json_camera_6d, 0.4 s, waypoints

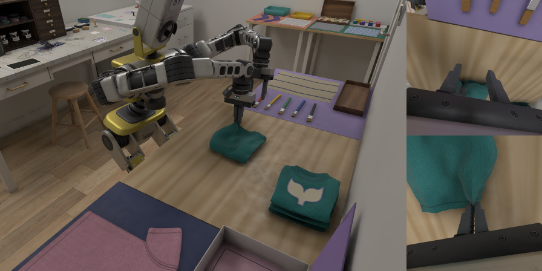R 138 -59 1179, -4 89 44, -87 -25 43, 4. L 225 -168 1252, -8 96 28, 85 21 -48, 48. Base. Camera 660, 1 -83 -56
{"right": {"position": [0.138, -0.059, 1.179], "rotation": [-0.498, 0.369, -0.784, -0.866, -0.251, 0.432], "gripper": 0.004}, "left": {"position": [0.225, -0.168, 1.252], "rotation": [0.522, -0.198, 0.829, 0.849, 0.214, -0.483], "gripper": 0.048}, "base": [0.000, 0.000, 0.000]}

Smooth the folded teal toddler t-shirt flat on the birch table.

{"right": {"position": [0.143, -0.077, 1.161], "rotation": [-0.503, 0.369, -0.782, -0.863, -0.259, 0.433], "gripper": 0.005}, "left": {"position": [0.225, -0.168, 1.252], "rotation": [0.523, -0.201, 0.828, 0.849, 0.209, -0.485], "gripper": 0.048}, "base": [0.000, 0.000, -0.001]}
